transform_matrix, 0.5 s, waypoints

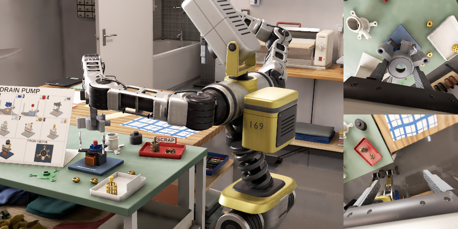R 369 -350 360, 0 0 -100, 0 -100 0, 110. L 557 140 182, -1 0 -100, -68 74 1, 60. Base. Camera -723 1377 704, 58 -77 -27, -80 -60 0
right matrix: 1.000 -0.001 0.000 0.369 -0.001 -1.000 0.000 -0.350 0.000 0.000 -1.000 0.360; gripper: 0.110
left matrix: -0.737 -0.676 -0.006 0.557 -0.676 0.737 0.004 0.140 0.002 0.007 -1.000 0.182; gripper: 0.060
base: 0.000 0.000 0.000

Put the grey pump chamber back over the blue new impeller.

left matrix: -0.737 -0.676 0.002 0.557 -0.676 0.737 0.000 0.139 -0.002 -0.001 -1.000 0.141; gripper: 0.050
